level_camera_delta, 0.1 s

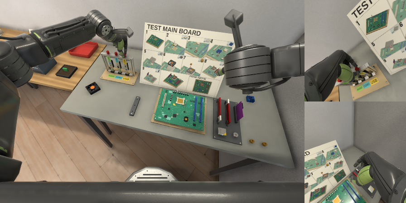R 245 311 325, -9 82 56, 97 -5 23, 19, tips 15 23 125, 15 70 125, 6 44 74, -10 40 66, -21 39 60. L -144 432 579, 0 100 0, -25 0 -97, 3, tips 16 -35 124, 16 -61 124, 7 -45 70, -10 -42 61, -22 -41 56. Base. Head 0 56. Camera 584, 0 83 56, 100 0 0

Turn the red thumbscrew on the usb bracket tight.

Rt500500500i499499500m500500499r500500500l500500499 L500500500500500500497t498486496i502514496m500500499l500500500 B500500500
